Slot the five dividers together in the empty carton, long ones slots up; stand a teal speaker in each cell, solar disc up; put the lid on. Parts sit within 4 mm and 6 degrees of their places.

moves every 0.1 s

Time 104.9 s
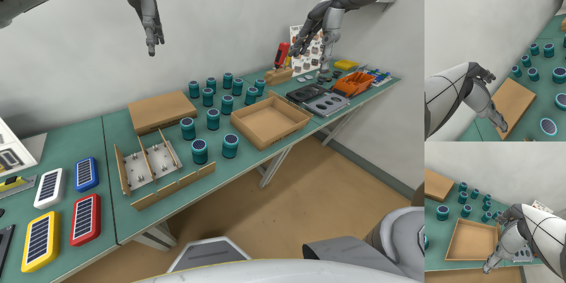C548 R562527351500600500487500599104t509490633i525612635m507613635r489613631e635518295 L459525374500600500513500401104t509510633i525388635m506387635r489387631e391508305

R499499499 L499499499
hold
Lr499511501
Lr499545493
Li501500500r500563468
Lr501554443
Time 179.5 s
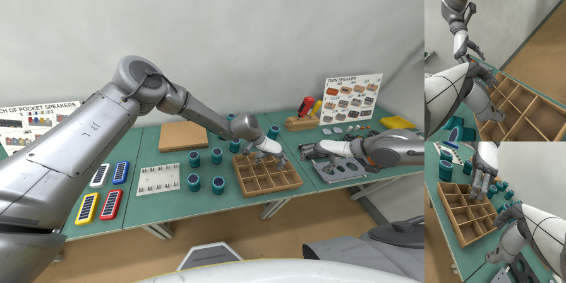C548 R607621331500600500433500574067t512509634i525592635m507593635r489543571e646509255 L561625333512599499402512519068t512491634i526407635m507407635r489456571e458534325

B521538454
B516531464
B510521476
B505510488
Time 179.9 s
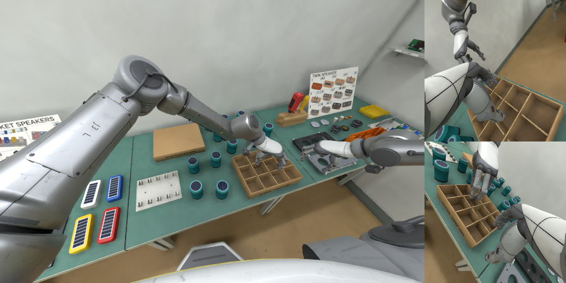C548 R608621331500600500433500574067t512509634i525592635m507593635r489543571e646509254 L561625333512599499402512519068t512491634i526407635m507407635r489456571e459534324

hold
hold
hold
R497498499
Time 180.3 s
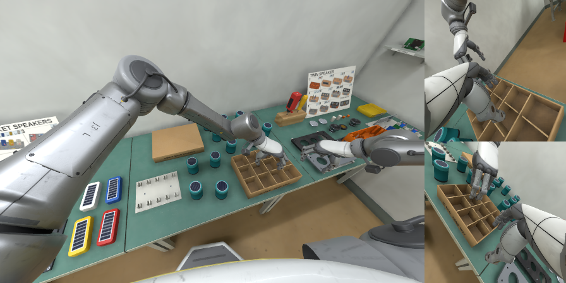C548 R607622331500600500433500574067t512509634i525592635m507593635r489543571e644509255 L561625333511599499402511519068t512491634i526407635m507407635r489456571e457534325

hold
hold
hold
hold
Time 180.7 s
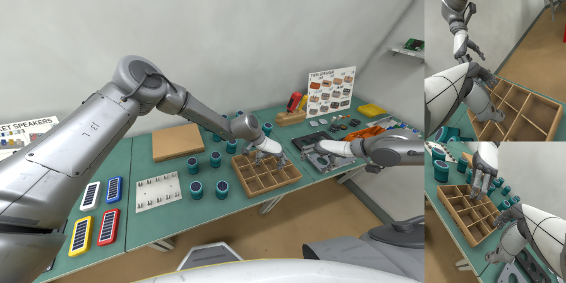C548 R607621331500600500433500574067t512509634i525592635m507593635r489543571e645509254 L561625333512599499402512519068t512491634i526407635m507407635r489456571e458534325

R498497500 L498496498
R497494502 L494494497
R494494512500498500500 L484494494500500501500
R491496524500496500500 L472496490500500502500
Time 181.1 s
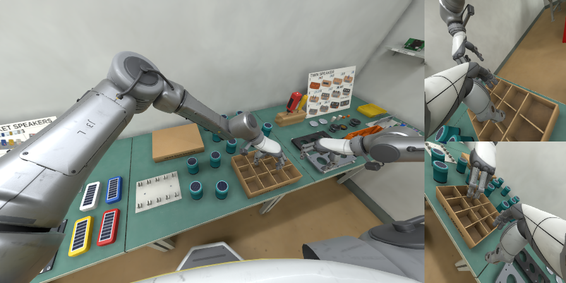C548 R606620334500600500432500573067t512509634i525592635m507593635r489543571e645510255 L557623332511599499402511519068t512491634i526407635m507407635r489456571e455532325

R488497537500495500500 L461498486500501502500
R487498545500494499500 L453499482500501503500
R486498549500494499500 L450499481500501504500
R485497550501494500500 L449500481500501504500
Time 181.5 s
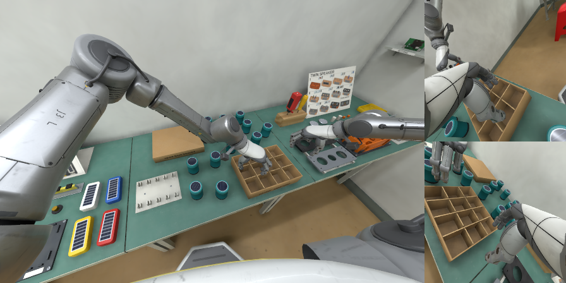C548 R601619353500600499426500567067t512509634i525592635m507593635r489543571e649526266 L539623325507600500402507519068t512491634i526407635m507407635r489456571e440525325

R485497550501494500500 L450502481500501504500
R486498550501494499500 L451505481500501504500
R486499550501493499500 L455511483500501504500
R486499549501493500500e480532546 L462516485500501503500
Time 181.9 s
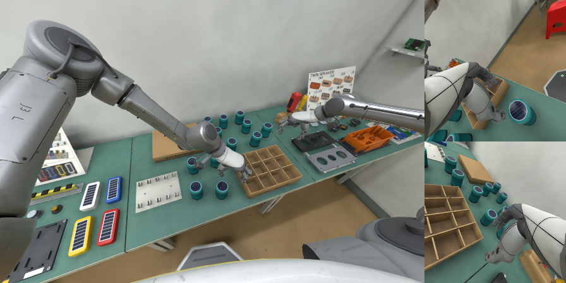C548 R595619375500600500419500559067t512509634i525592635m507593635r489543571e645544283 L518626318502600501402502520068t512491634i526407635m507407635r489456571e426521323

R486501549501494500500 L475517490
R486503548501494499500 L488515495
R487506546501494499500 L496508498
R488509544501495499500 L499502498500500501500
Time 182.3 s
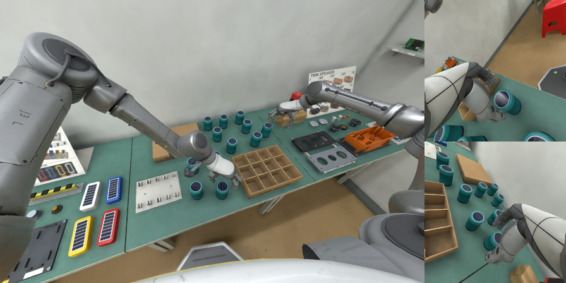C548 R590621397499600499414500550067t512509634i525592635m507593635r489543571e633555303 L511632315501600500402501521068t512491634i526407635m507407635r489456571e422525323

R489516538502496499500
R491521531502496499500
R495521519
R498516507
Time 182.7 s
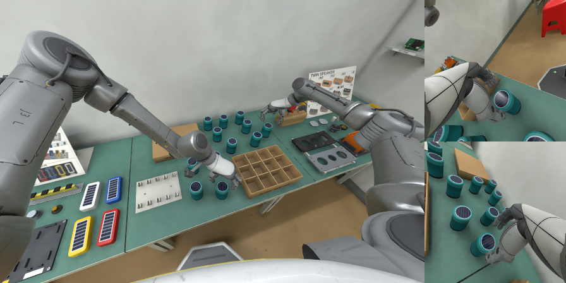C548 R586629410499600500411499545067t512509634i525592635m507593635r489543571e619564316 L511632314500600500402500521068t512491634i526407635m507407635r489456571e423524323

R500508500501500499500
R501502499
R500499499
hold
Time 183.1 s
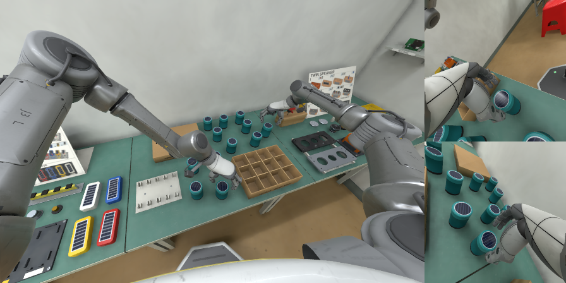C548 R586632411500600500411500545067t512509634i525592635m507593635r489543571e617565317 L511632315500600501402500521068t512491634i526407635m507407635r489456571e423524323

hold
hold
R499498498
R498498497
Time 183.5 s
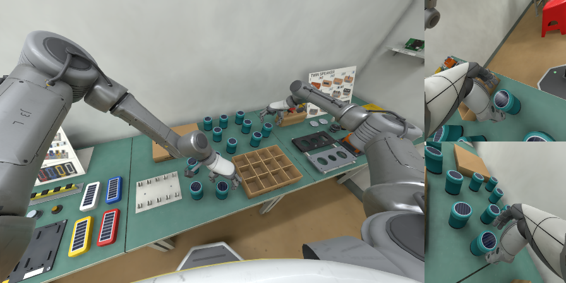C548 R586632411500600500411500545067t512509634i525592635m507593635r489543571e618565317 L511632315500600500402500521068t512491634i526407635m507407635r489456571e423524323

hold
hold
hold
R499502499
R499507499t500503500i500498500m500498500
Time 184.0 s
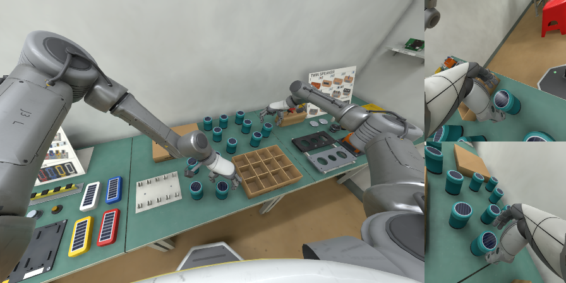C548 R585632411500600500411500545067t512509634i525592635m507593635r489543571e618565317 L511632315500600500402500521068t512491634i526407635m507407635r489456571e423524323

R499513498t501506500i500494500m500495500e492505506
R498516498t501509500i500491500m500492500
R498514499t502510500i500490500m500490500
R499509498t501509500i500495500m500495500
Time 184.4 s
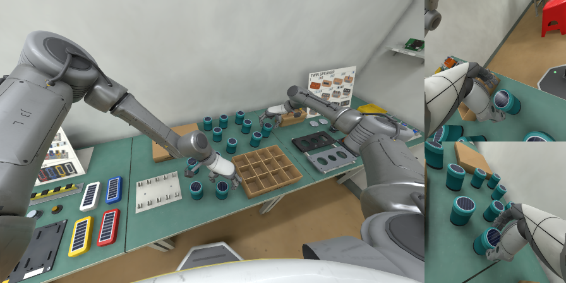C548 R585639411500600500411500545053t513516634i525584635m507585635r489543571e616568317 L511632315500600500402500521068t512491634i526407635m507407635r489456571e423524323

R499503498t500499500i501500500m500499500
Rt500506499i500498499m500498499r500500499
Rt501512498i499494499m500494498r500500497
R499499498t501518497i499491499m500492498
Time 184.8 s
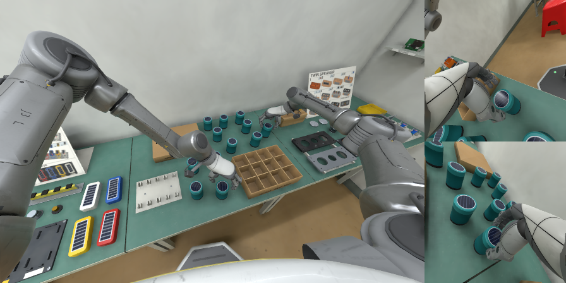C548 R585640411500600500411500545051t513517634i526583635m507584635r489543570e616569317 L511632315500600500402500521068t512491634i526407635m507407635r489456571e423524323

R499492498t501517498r500500497
R499483496t501517497i499491499m500491498r500500497
R500470489t501517498r500500497
R502461478t501517498r500500497
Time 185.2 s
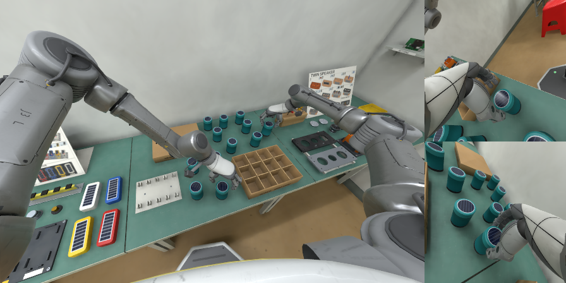C548 R585634409500600500411500545050t513517634i526583635m507584635r489543566e620565314 L511632314500600500402500521068t512491634i526407635m507407635r489456571e423524322

R504463465500499500500t501517498m500491499r500501497 L499499498
R505472454500498500500t501517497i499491499r500501497e534477468
R506481448t501517497r500501497e533477464
R506488446499498501500t501517497e529480462
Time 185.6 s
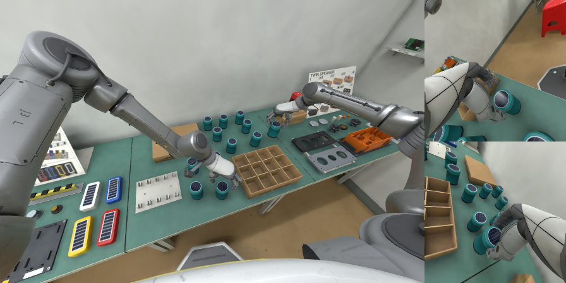C548 R588622391501600501410500544050t513517634i526583635m507584636r489544563e635554300 L511632315500600500402500521068t512491634i526407635m507407635r489456571e422524323

R505493445t501517497r500501498e525480462
R506496445499498501500t501517497e521476464
R506498446499498501500t501517497r500502499
R505499446499498500500t501517497
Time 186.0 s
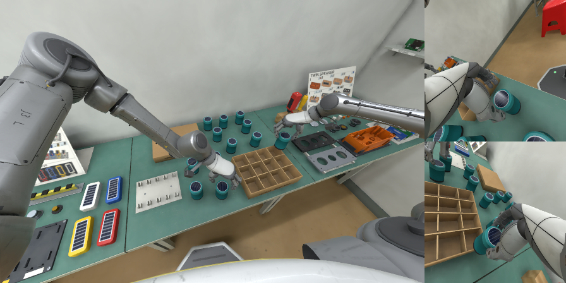C548 R590621368500600501409500541050t513517634i526583635m507583636r489546561e645543282 L511632315500600500402500521068t512491634i526407635m507407635r489456571e422524323

R505499446499498500500t501517498
R506500448499498501500t501517498
R506501450499498501500t501517498
R505501454t501518497
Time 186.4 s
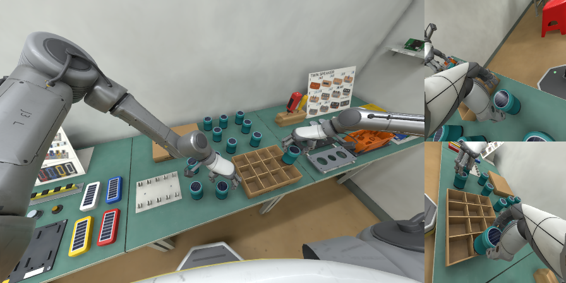C548 R593621346500600501408500538050t513517634i526583635m507583636r489547560e649529268 L511632315500600500402500521068t512491634i526407635m507407635r489456571e422524323

R503502465499499500500t501518497i498491499
R502503479t501518497
R501502490t501518497
Rt501518497
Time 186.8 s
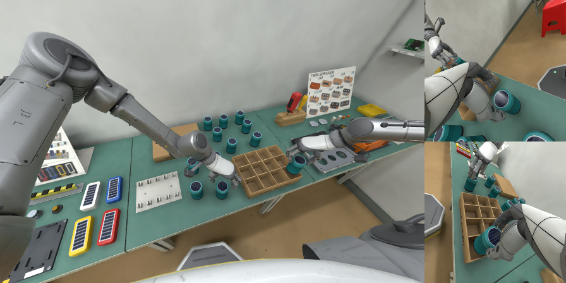C548 R594623336500600501407500538050t513517634i526583636m507583636r489547560e649523263 L511632315500600500402500521068t512491634i526407635m507407635r489456571e422524323

Rt501518497
Rt501518497
R499498498t501518497 L499500499
R499498497t501518497 L499503499
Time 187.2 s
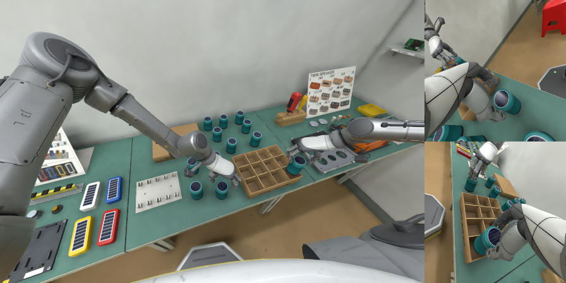C548 R594623335500600500407500538050t513517634i526583636m507583636r489547560e649523263 L511632315500600500402500521068t512491634i526407635m507407635r489456571e422524323

R499499497t501518497 L500508498t500498500i500502500m500502500
R499503497t501518497 L500513498t501495500i500506500m500505500
R499507498t501518497 L500517499t501492500i500509500m500509500
R499513499t501518497 L499514499t502490500i500511500m500510500
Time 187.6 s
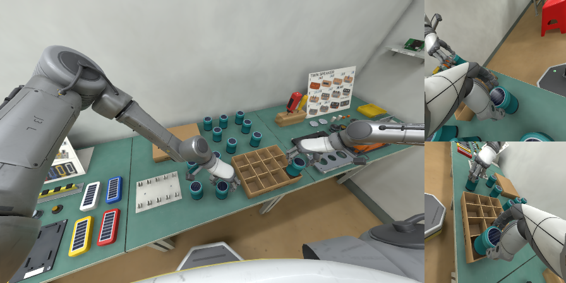C548 R594625335500600500407500538050t513517634i526583636m507583636r489547560e649523263 L511639315500600500402500521056t513486634i526414635m507414635r489456571e423530324

R499518499t501518497 L499509499t502490500i500505500m500505500
R499521499t501518497 L500504499t500503500i500501500m500505500
R499523498t501518497 Lt500497500i499502500m500502500
R500519498t501518497 Lt500490499i499506500m500505499r500500497
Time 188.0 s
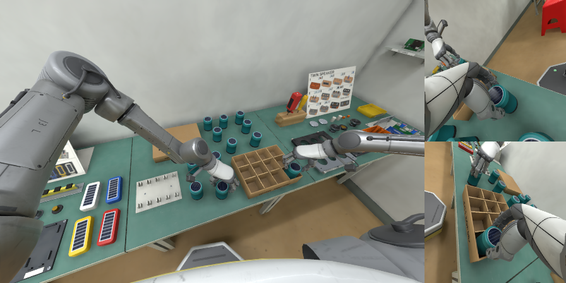C548 R594636335500600500407500538050t513517634i526583636m507583636r489547560e650531266 L511640315500600500402500521052t513486634i526417635m507418636r489456571e423532325

R499512499t501518497 L499499499t501481497i499508499m500506498
R498506499t501518497 L499493499t501481497m500507498r500500497
R499503499t501518497 L499488499t501480497i499510498m500509498r500500497
Rt501518497 L499490498t501482497r500500497
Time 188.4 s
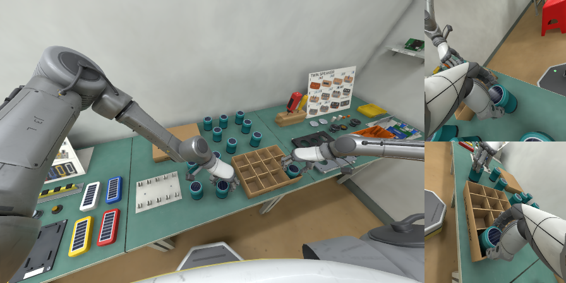C548 R594639335500600500407500538050t513517634i526583636m507583636r489547560e650534266 L511638315500600500402500521050t513483634i526418635m507418635r489456567e423530324

Rt501518497 L500494498t501482497r500500497
Rt501518497 Lt501481497r500499497
Rt501518497 L499499500t501481497m499509498r500499497
Rt501518497 Lt501481497r500499497
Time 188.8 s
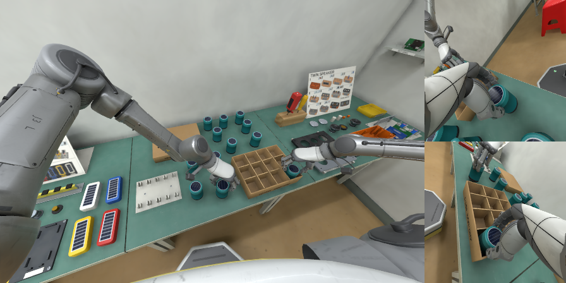C548 R594639335500600500407500538050t513517634i526583636m507583636r489547560e650534266 L511637315500600500402500521049t513484634i526418635m507418635r489455563e423529324

Rt501518497 Lt501481497
Rt501518497 Lt501481497r500499498
R499499499t500510499i499495499m500495499 L501491499500499500500t501481497e502490499
R499500499t500501500i500499500m500499500 L504476499500495500500t501481497r500499499e495483496
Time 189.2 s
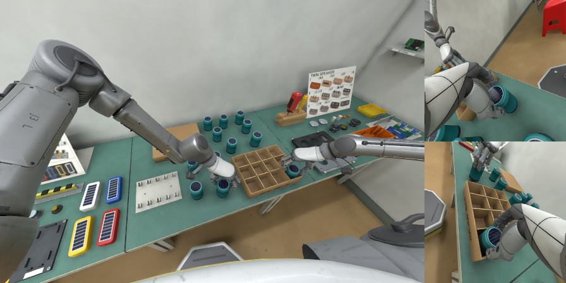C548 R594639335500600500407500538050t513517634i525583635m507583636r489547560e650534266 L513634315501600500402501519049t513484634i526418635m507418635r489454561e423527324

R499497498t500499500i500501500m500501500 L507469499500491500500t501481497r500499499e491483495
R499491498 L509470498500486501500t501481497
R499485500t500500499i500501500m500501500 L513476500501483501500t501481497
R498480502t500499500i500501500m500501500 L516483501501483500500t501481497
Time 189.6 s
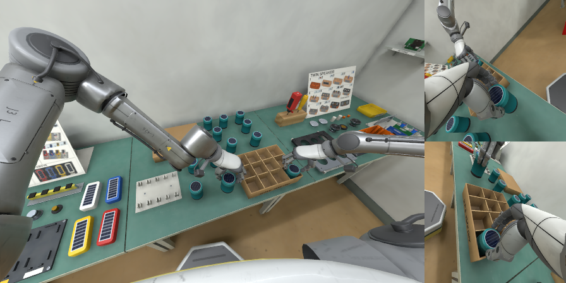C548 R594634335500600500407500538053t513515634i526584636m507585636r489547560e650532266 L518623316500600500400500498049t513484634i526418635m507418635r489454560e420523323

R494480508t499496500i500505500m500505500 L516489500500483499500t501481497
R488484520t499493500i500508500m500508500r500498505 L516492501500482499500t501481497
R482489532500501500500t499495500i500507500e498519520 L517494501501482500500t501481497
R478492539500502500500r500499506 L517495501501482500500t500481497
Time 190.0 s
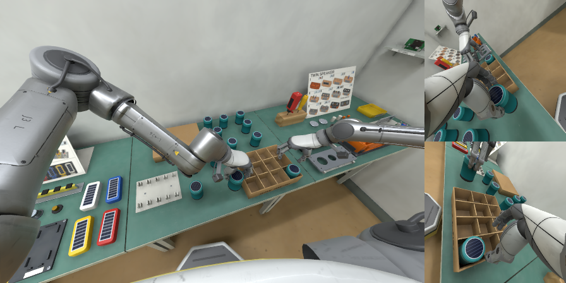C548 R588628346500600500408500539067t512509634i526592636m507592636r489545565e649534270 L525620317500600500404500471049t513484634i526418635m507418635r489454560e422530324

R477495542500502500500r500499506 L517497501501482499500t500481497
R476497543500502500500r500499505 L516498501501482499500t500481497
R476497543501502500500t500501500r500499504 L516498500501482500500t500481497
R476498542501503500500 L516499500501482500500t500481497e524511504
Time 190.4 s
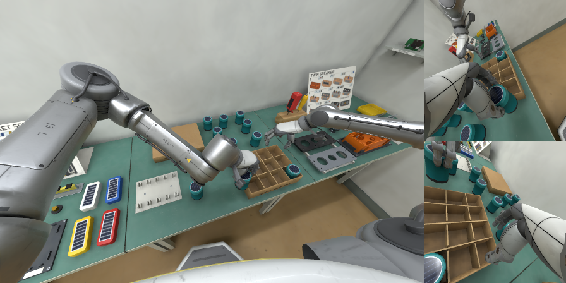C548 R578627365500600499409500541068t512509634i526592636m507593636r489544571e645547284 L532620318500600500416500446049t513484634i526418635m507418635r489454560e429537326

R476500541 L517499500500483499500t500481497e526509502
R476501541501502499500 L517499500500483499500t500481497
R478502540502502499500 L516499501501482500500t500481497
R479503537502502500500e475517531 L516500501501482500500t500481497
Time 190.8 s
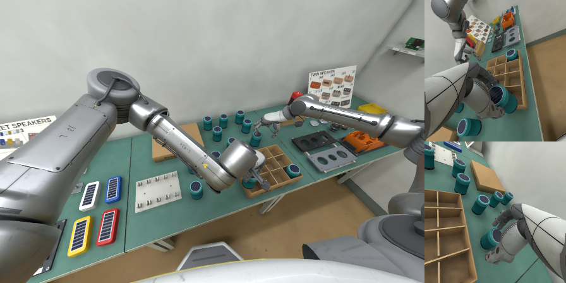C548 R569628383500600499410500544067t512509634i526592636m507593636r489544571e636557298 L540620318500600500434500425049t513484634i526418635m507418635r489454560e440541326

R483505529501502500500e477514526 L516500500501483500500t500481497
R489507518e484509517 L515501500501484500500t500481497
R494507508e491509508 L513502500501487500500t500481497
R498502503e496504503 L509502500500491500500t500481497
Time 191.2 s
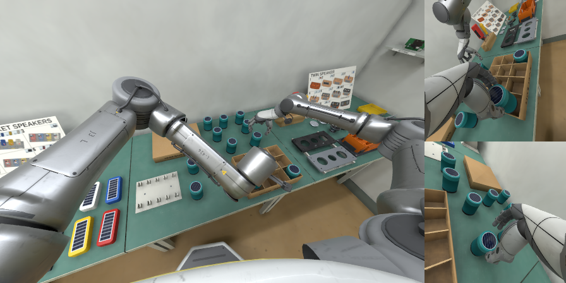C548 R565632391500600500411500545067t512509634i526592636m507593636r489544571e629562306 L546622319500600500452500413049t513484634i526418635m507418635r489454560e452545325

R499500499e498501502 L504501499500495500500t500481497
Re498502502 L501500498501498500500t500481497
L499499499t500481497
Lt500481497
Lt499481497
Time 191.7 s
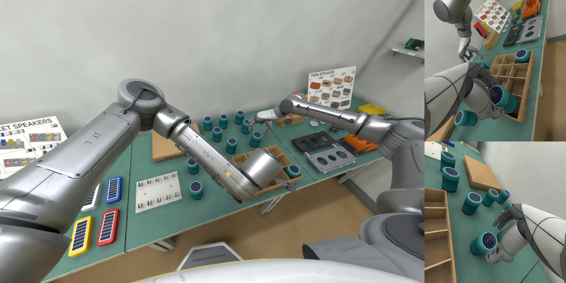C548 R565632391500600500411500545067t512509634i526592636m507593636r489544571e629562307 L547622319500600501454501411049t513484634i526418635m507418635r489454560e454546325

R499501498 L499501499t499481497
R499504498 L499504500t499481497
R499509498t500503500i500498500m500497500 L499509501t499481497m500509498
R499515499t501506500i500494500m500493500 L499514500t499481497
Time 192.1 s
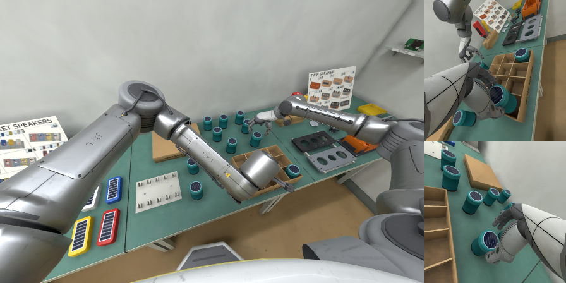C548 R564634391500600500411500545066t512510634i526592636m507592636r489544571e628564307 L547625320500600501454501411049t513484634i526418635m507418635r489454560e454548325

R499516499t501509500i500491500m500490500 L499519499t499481497
R499512499t502510500i500489500m500489500 L500523499t499481497e503516498
R499507498t501504500i500495500m500494500 L500524499t499481497e502515498
Rt500501500i500499500m500499499 L499519499t499481497
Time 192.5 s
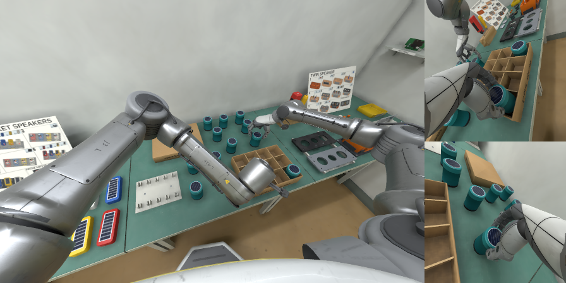C548 R564640391500600500411500545051t513515634i526583636m507583636r489544571e627567307 L547635320500600501454501411049t513484634i526418635m507418635r489454560e455555324

Rt500509499i499497499m500496498r500500498 L499513499t499481497
Rt501515498i499493499m500493498r500500497 L499507499t499481497
R499496499t501518497i499492499m500492498r500500497 L499504499t499490499i499506500m500505499
R499489499t501518497i499491499m500490498r500500497 L499502499t500499500i500501500m500501500
